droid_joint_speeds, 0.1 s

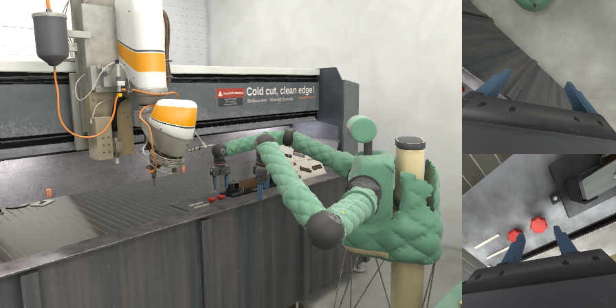R joints 113 32 -108 89 -71 85 -82, 849 -125 77, -1 -1 -100, -71 -71 1, 58. L joints 99 81 -64 133 117 -102 58, 479 372 194, 10 -18 -98, 1 98 -18, 110. Torso joints 461. Base. Camera 90 1971 613, 31 -94 -15, -95 -31 -3

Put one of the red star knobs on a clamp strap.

[-0.09, 0.01, -0.07, 0.05, -0.08, -0.14, 0.03, 0.47, -0.01, 0.00, -0.01, 0.01, -0.01, 0.01, 0.00, 0.00, 0.008, 0.000, 0.000, 0.00]
